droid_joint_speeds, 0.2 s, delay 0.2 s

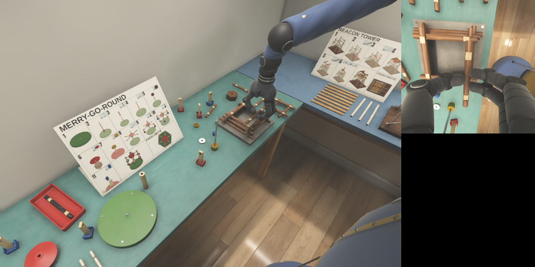R joints 121 32 -126 115 -63 16 -25, 698 -163 114, 0 1 -100, -97 -23 0, 7, tips 0 -17 159, 15 12 160, -15 12 160. Torso joints 569. Base. Camera 206 468 783, 57 -39 -72, -55 -84 1

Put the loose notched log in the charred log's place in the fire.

[-0.21, 0.09, 0.19, -0.02, -0.16, -0.14, -0.05, 1.00, 0.000, 0.000, 0.000, 0.000, 0.000, 0.000, 0.000, 0.000, 0.000, -0.001, 0.000, 0.000, 0.00]
